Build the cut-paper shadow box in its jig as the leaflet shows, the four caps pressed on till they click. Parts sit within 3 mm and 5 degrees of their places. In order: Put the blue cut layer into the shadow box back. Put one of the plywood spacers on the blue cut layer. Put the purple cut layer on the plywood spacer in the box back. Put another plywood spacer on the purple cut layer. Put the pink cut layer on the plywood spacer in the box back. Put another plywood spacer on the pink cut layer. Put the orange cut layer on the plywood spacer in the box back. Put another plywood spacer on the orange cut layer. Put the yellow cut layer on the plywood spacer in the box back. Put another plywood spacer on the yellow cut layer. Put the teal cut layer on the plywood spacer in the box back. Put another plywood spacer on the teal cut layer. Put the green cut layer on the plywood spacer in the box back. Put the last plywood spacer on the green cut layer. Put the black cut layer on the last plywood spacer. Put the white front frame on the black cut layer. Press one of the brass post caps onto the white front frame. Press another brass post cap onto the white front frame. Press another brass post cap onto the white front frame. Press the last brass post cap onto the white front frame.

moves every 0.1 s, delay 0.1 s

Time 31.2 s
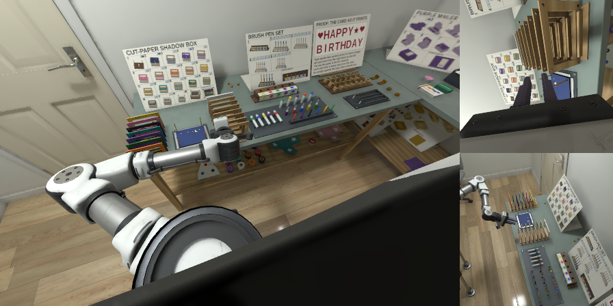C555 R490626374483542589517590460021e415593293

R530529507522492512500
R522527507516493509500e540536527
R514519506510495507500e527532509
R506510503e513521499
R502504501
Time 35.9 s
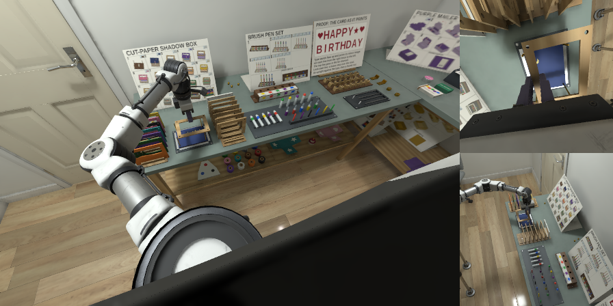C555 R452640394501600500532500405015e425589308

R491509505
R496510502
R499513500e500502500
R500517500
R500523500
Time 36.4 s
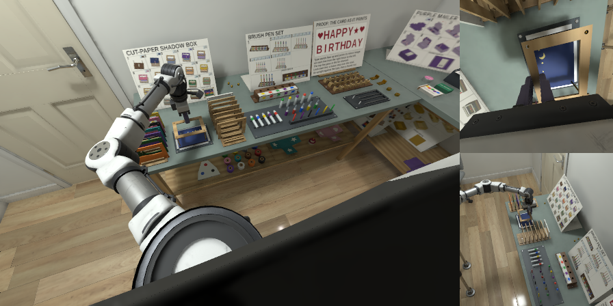C555 R448645397500600500532500405015e426591309

R500529500
R500529500500500501500
R500523500
R501513500
hold
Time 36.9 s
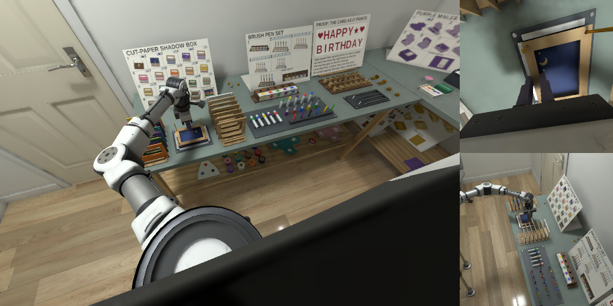C555 R448658397500600500532500405015e427597309

hold
R500501500500500500510
R500501500500500500507
hold
hold
R500498500
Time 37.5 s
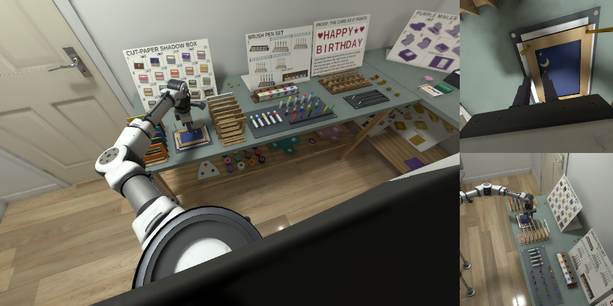C555 R448659397499600500532500405025e427597309

R500485500
R499469499e494484498
R493453494e489476494
R485446488e485473489
R470451477e478478476
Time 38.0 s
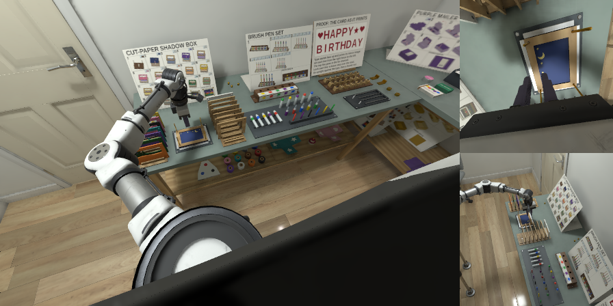C555 R446645395499600500532500405022e425592308

R458463466e473484465
R449474460e472491457
R447482459e475494456
R447491460e479498457
R448498461e483501460
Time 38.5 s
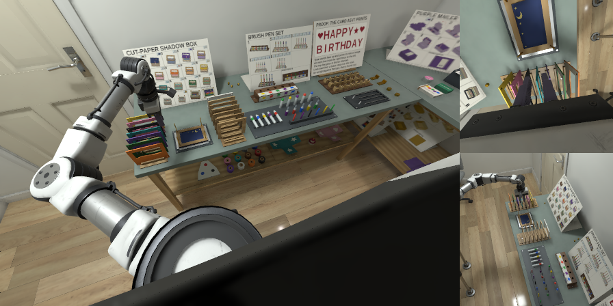C555 R424629377500600500532500405022e413584291

R457502469e488501467
R470504478
R485503489
hold
hold
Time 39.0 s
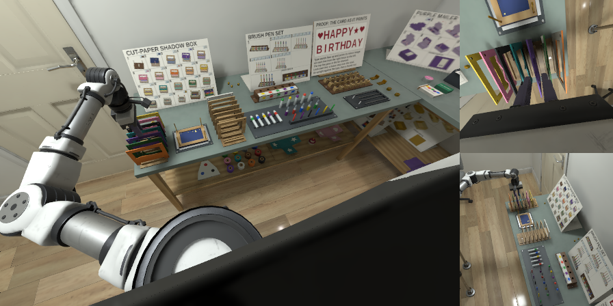C555 R408630365500600500532500405022e407585276

hold
R500509501
R500519502
R501524502499500501500
R501520502
R501512501
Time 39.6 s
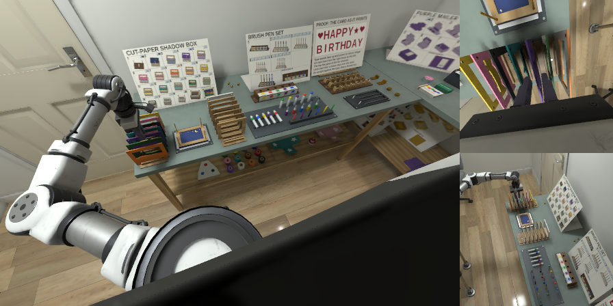C555 R408638366499600499532499405022e408589277

hold
hold
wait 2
R500500500500500500478
hold
hold
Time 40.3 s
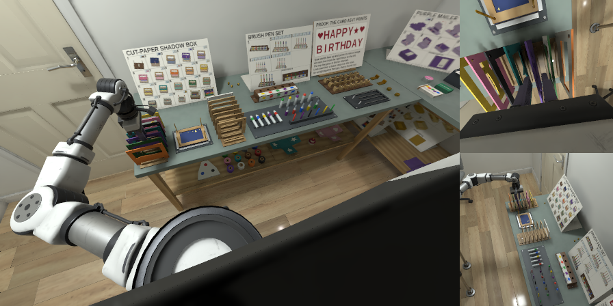C555 R408639366499600499532499405021e408590277

hold
hold
hold
R500498500
R502488501
R505476502e499486503
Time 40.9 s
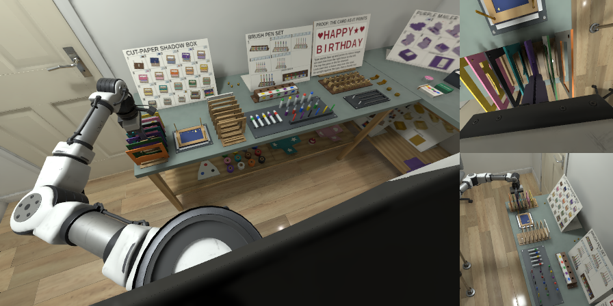C555 R408639366499600499532499405002e408589277

R517465506e500480508
R529458509e502477513
R540453512e504467518
R544453512
R552460509502500500500e506473515
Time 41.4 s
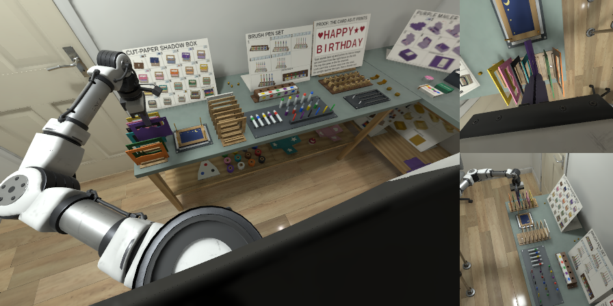C555 R421619370498600499532500405002e408578282

R558471503505500501500e504481508
R563487495508500502500
R566501489510500502500
R568507487511500502500
R568511486511500502500e504505509
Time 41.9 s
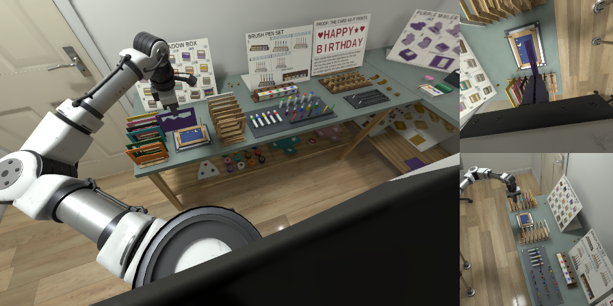C555 R451610369494599511532513406002e410571286

R567514489511500503500
R565519494510500503500
R564525501509501502500
R561530507507501501500e524509541
R556534512506500501500
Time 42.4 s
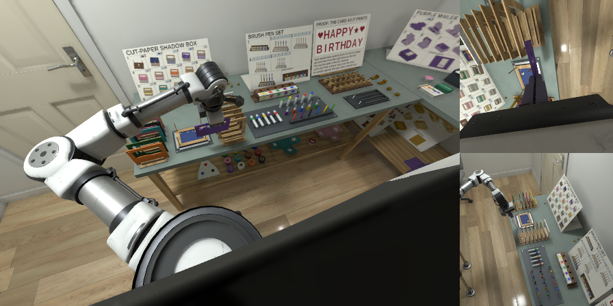C555 R488621367489595530530532410002e418575301

R550534515506500501500
R540528513505500501500
R528520509
R513510505
R504503502501500500500
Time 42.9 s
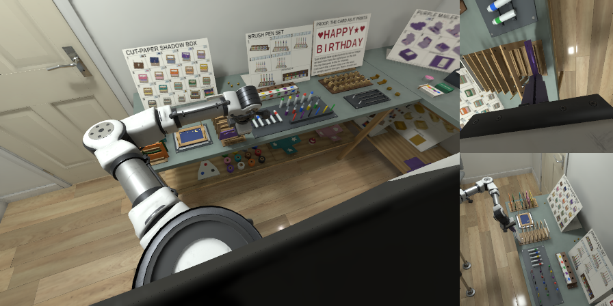C555 R505634373487592536530538412002e430581315

hold
hold
hold
hold
R498505501
R497510501499500501500
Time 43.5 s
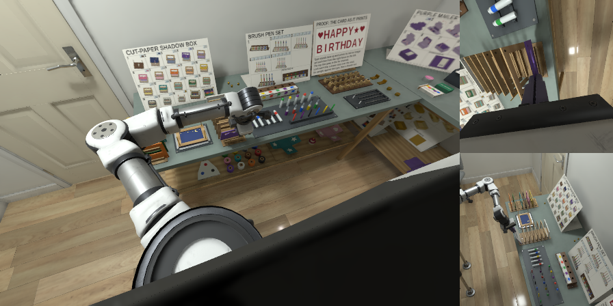C555 R505634373487592537529539413002e430581315

R497511501
R499507500
R500503499499500500500
R500501500497500499500e501496501
R498500505491500497500
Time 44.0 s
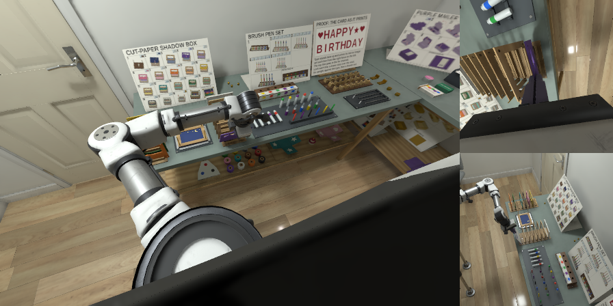C555 R504637373487593535529537412002e430582315

R496500511486500496500
R495501514483500494500
R496502515482500494500
R496504513483500494500
R496506511486500495500
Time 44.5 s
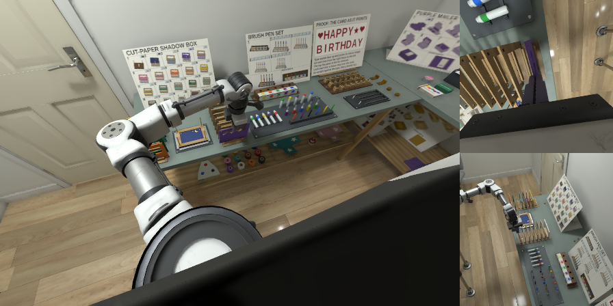C555 R503638379495599510532511406002e433584318

R498505507492500497500
R499502503497500499500
hold
hold
R500501500500500500520
hold
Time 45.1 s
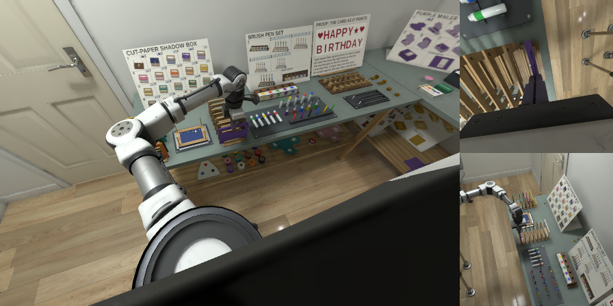C555 R502639381499600499532499405002e436585321

hold
hold
hold
hold
R500498500
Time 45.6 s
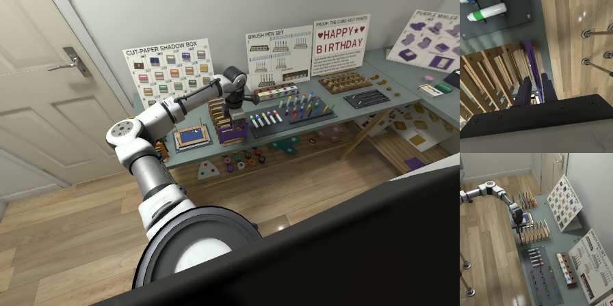C555 R502640381499600499532499405022e436585320

R500487500
R500476500502501500500e498486500
R503475499511506501500e491485494
R506483497520512501500e483490486
R509491496527516502500
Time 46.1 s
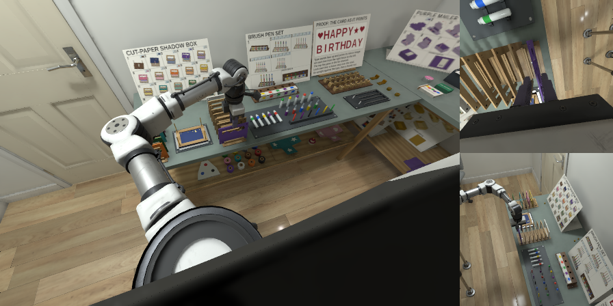C555 R502633381498600505529505404022e435581320

R509495496529517502500
R511496495530518502500
R511496495530517502500
R510498495531513503500
R508501496533508504500
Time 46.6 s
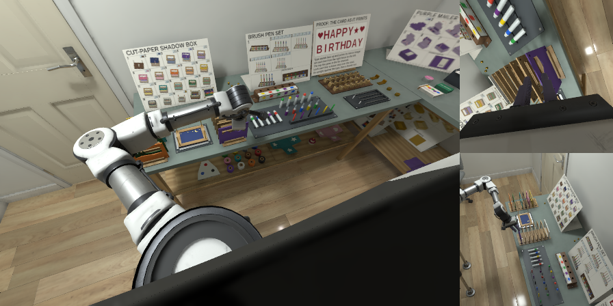C555 R507629379503585552500552415022e424583309

R504506498533499504500
R500509500532490503500
R498511502531484502500
R497511502531482502500e526540514
R497511500530482502500
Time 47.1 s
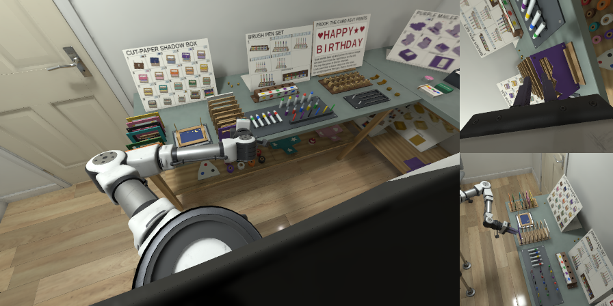C555 R509632378494545589497589455022e425599305

R496510499528483502500
R497508498523486502500e527536506
R498506498517490501500e519533497
R498503499509494501500e510521495
hold
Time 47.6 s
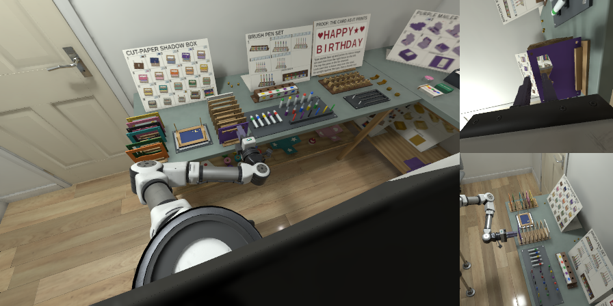C555 R508637377470503595501600497022e438617309

hold
hold
R495500505e495505492
R489499509e491509485
R486499512e489505486
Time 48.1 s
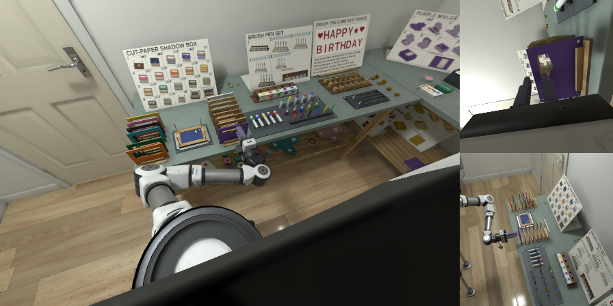C555 R507637378468500595500600500022e438620307

R488499511500501500500
R492500507
hold
hold
hold
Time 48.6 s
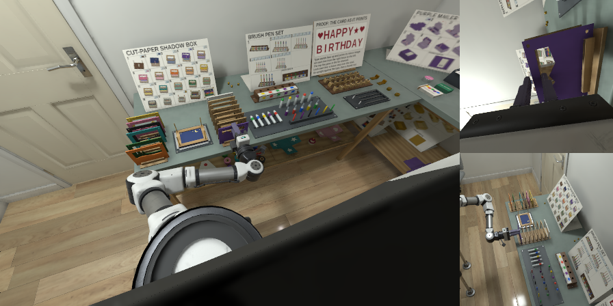C555 R502637382468500595500600500022e435620303

R501500500500500500478
hold
R500500500
hold
hold
hold
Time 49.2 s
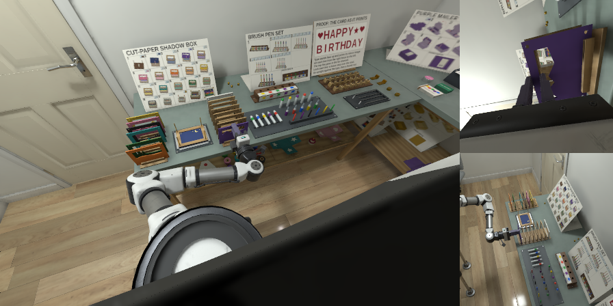C555 R502637382468500595500600500015e435620303

R500494500
R499484500
R494476500495501495500
R487474500489503489500
R480475499483505483500
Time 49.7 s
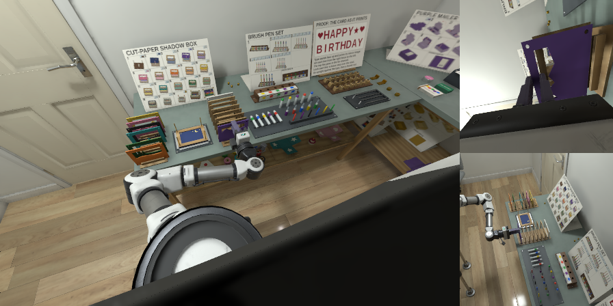C555 R501630382469506595504600495015e431617301

R476476499479507479500
R474477499476507478500
R473481500475506478500e474479473
R472488502473506481500e480476481
R469497506470505485500e484474490
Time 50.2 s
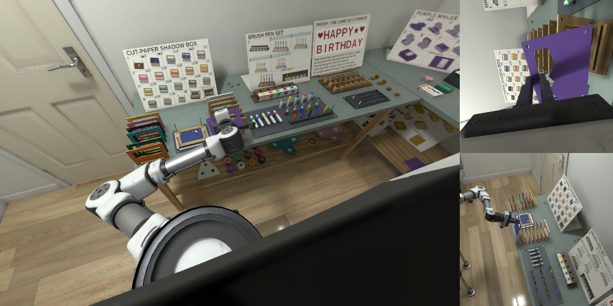C555 R489620382486546588533586460015e419611289

R467506509468505489500e489472500
R465516512467505494500
R465523513467505498500
R464528514467505501500
R464530513467505503500
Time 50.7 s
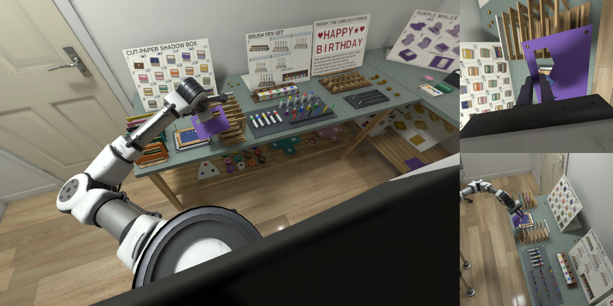C555 R472624387502586550540545420015e415597290

R466529512469505503500
R472524509475504503500
R479517506482502503500
R487510503490501502500
R495504501496500501500
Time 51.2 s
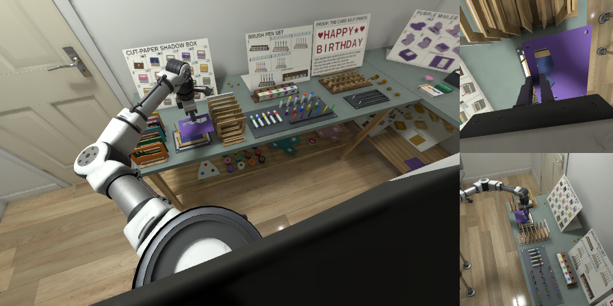C555 R456637392501600504532503405015e423589306

hold
R500500500
hold
R494503504
R486508510
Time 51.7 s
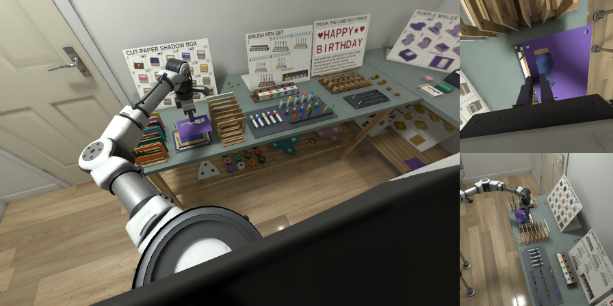C555 R455638392500600500532500405015e424589308

R482512512
R485512510
R490511506e501500501
R496511503
R499516501
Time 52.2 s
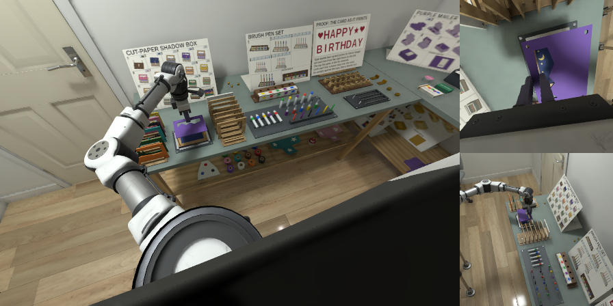C555 R448643396500600500532500405015e426590309

R500527501
R500539500
R500549500
R501545500
R499504502500500500500
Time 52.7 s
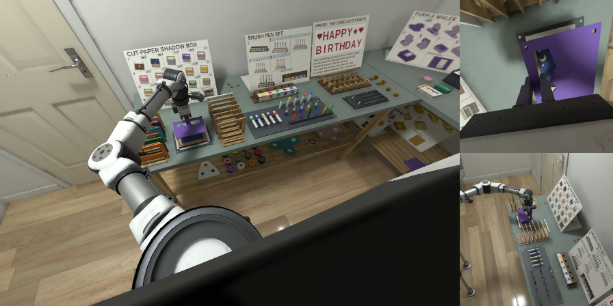C555 R448648398500600501532501405015e426593310

hold
hold
hold
hold
R502495500
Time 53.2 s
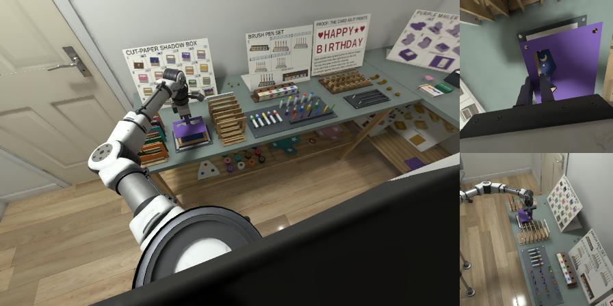C555 R448649397500600501532501405015e426593309

R503493500
R503495500
R502500500
R502503500
R501502500
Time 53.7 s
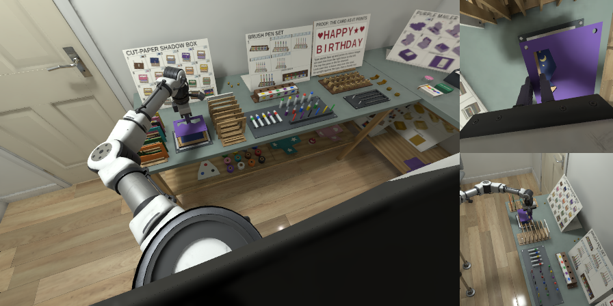C555 R449647397500600502532501405015e426592309

hold
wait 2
R500500500500500500510
R500500500500500500506
hold
hold
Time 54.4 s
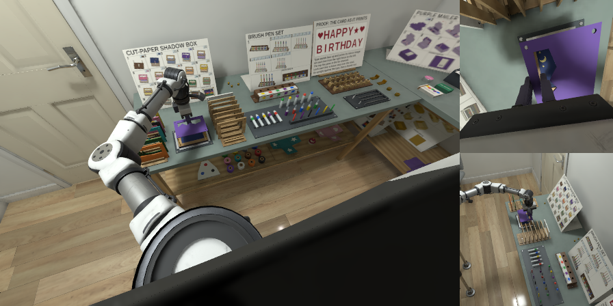C555 R449647397500600502532501405025e426593309

hold
hold
R500499500
R500496500
R500492500
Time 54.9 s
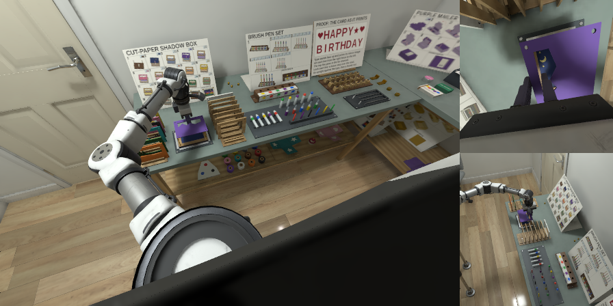C555 R449647397500600501532501405021e426593309

R500490500
R500491500
hold
hold
hold
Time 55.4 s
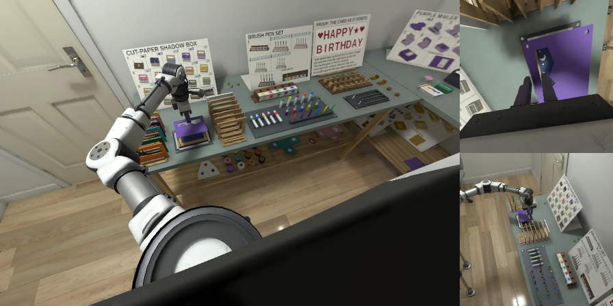C555 R449644397500600502532501405021e426591309

R500500500
R500500500500500500479
hold
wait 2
R501499499
R504492497
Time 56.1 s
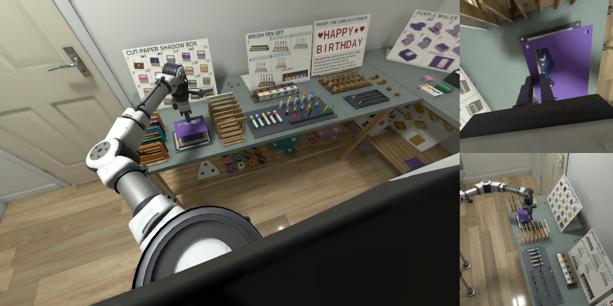C555 R449644397500600502532501405015e426591309

R508484494
R513483489e495492496
R517488486
R512494490
R505498496
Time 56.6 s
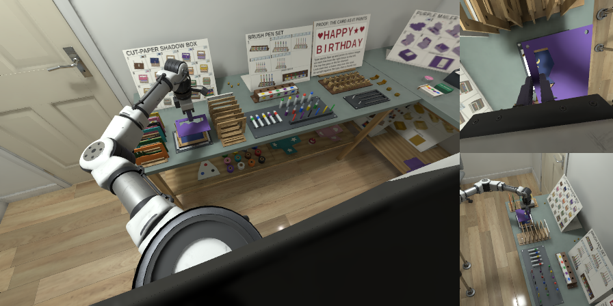C555 R454638393500600502532502405015e424589308

hold
R500500500
R499501501
R490505506501500499500
R481510512502500499500
R480512512
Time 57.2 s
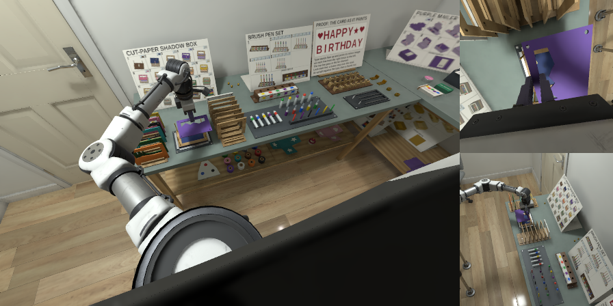C555 R454638393500600502532502405015e424590307

R486512509501500500500
R493512505501500500500
R498514502
R500521500
R500528500e501511497
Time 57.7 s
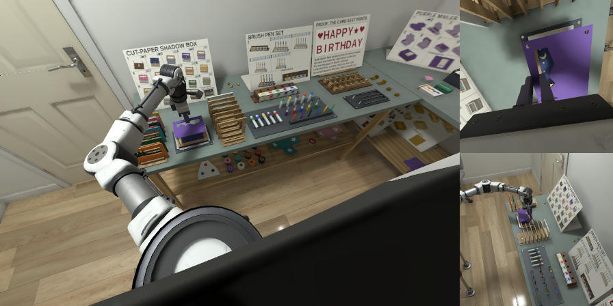C555 R448645397501600504532503405015e425593307

R500531500e502512498
R500528500e502511498
R500517499
hold
R500500500
